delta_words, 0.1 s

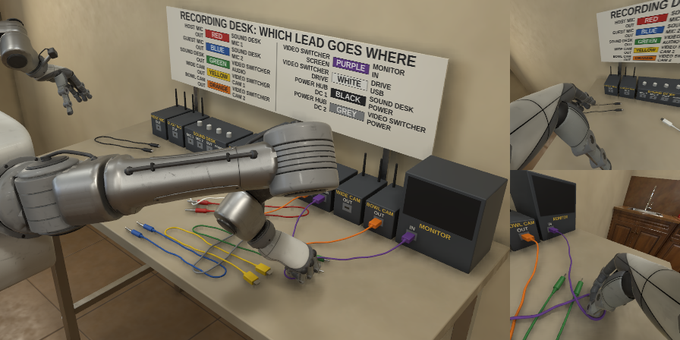R 109 733 927, 21 91 36, 86 0 -50, 0, tips 18 43 123, 21 54 123, 7 47 69, -11 45 61. L -523 517 1452, 42 91 -2, -6 0 -100, 104, tips 9 10 133, 25 -112 135, 6 -113 135, -11 -113 131. Base. Camera 1609, 0 45 89, 100 0 0

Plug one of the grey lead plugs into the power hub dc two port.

R right 9 up 26 away 9 ccw 10t502513495i501492495m500501498r500501499 L left 1 up 1 near 1 tipaway 0 B500500500
